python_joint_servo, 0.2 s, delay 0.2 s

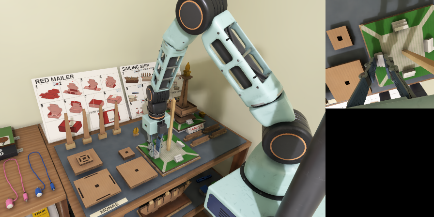R joints -32 40 -23 118 26 24 -10, 457 75 60, 5 -6 -100, 0 -100 6, 23. Torso joints 424. Base. Camera -141 525 674, 69 -55 -48, -59 -81 8
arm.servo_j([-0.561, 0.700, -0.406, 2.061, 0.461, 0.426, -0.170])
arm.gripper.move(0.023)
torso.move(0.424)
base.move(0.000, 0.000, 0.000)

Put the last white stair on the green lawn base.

arm.servo_j([-0.464, 0.723, -0.346, 2.019, 0.484, 0.473, -0.237])
arm.gripper.move(0.019)
